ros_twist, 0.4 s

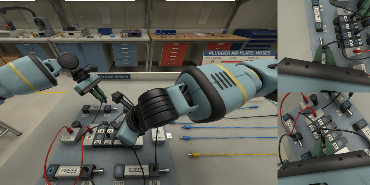R 381 69 98, 19 54 -82, 94 -34 -1, 12. L 548 173 99, -20 -55 -82, -94 35 -1, 12. Base. Head -1 41. Camera 212 -1 428, 76 -1 -65, -1 -100 0

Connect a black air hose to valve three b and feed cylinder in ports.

right_twist: {linear: {x: 0.006, y: 0.025, z: -0.015}, angular: {x: 0.00, y: 0.00, z: 0.00}}
right_gripper: {position: 0.000}
left_twist: {linear: {x: 0.000, y: 0.000, z: 0.000}, angular: {x: 0.00, y: 0.00, z: 0.00}}
left_gripper: {position: 0.000}
cmd_vel: {linear: {x: 0.000, y: 0.000}, angular: {z: 0.000}}
head: {pan: 0.00, tilt: 0.00}
